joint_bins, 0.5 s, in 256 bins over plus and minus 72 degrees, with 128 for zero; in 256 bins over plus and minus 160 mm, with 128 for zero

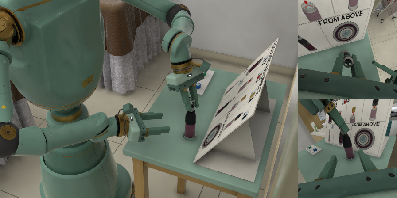R joints 62 42 -101 109 121 29 105, 474 -20 96, 61 76 -21, 78 -62 0, 58. L joints 68 21 -66 96 84 -108 -99, 538 57 143, 37 -12 -92, -32 -95 0, 20. Torso joints 379. Base. Camera 939 -768 922, -44 64 -64, 83 55 -2

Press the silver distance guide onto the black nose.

128 128 128 128 128 128 128 134 126 128 127 126 124 131 125 23 128 128 128 128
